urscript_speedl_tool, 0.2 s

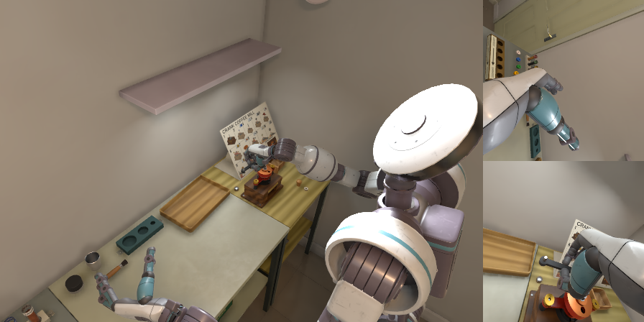R 90 1007 1206, -22 97 13, -58 -24 78, 0, tips 24 43 133, 27 71 135, 9 55 79. L -266 750 476, -40 -11 91, 87 -36 34, 119, tips 21 14 152, 30 -130 154, 6 -130 154. Base. Camera 2001, 3 63 78, 100 -4 0

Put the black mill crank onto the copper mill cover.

speedl(in_tool([-0.070, -0.077, -0.064, 0.45, -0.05, -0.50]), a=5) # right
rq_move(254) # right
set_thumb([0.000, 0.000, 0.000]) # right
set_index([0.000, 0.000, 0.000]) # right
set_middle([0.000, 0.000, 0.000]) # right
speedl(in_tool([0.000, 0.000, 0.000, 0.00, 0.00, 0.00]), a=5) # left
rq_move(0) # left
set_thumb([0.000, 0.000, 0.000]) # left
set_index([0.000, 0.000, 0.000]) # left
set_middle([0.000, 0.000, 0.000]) # left
set_base([0.000, 0.000, 0.00])
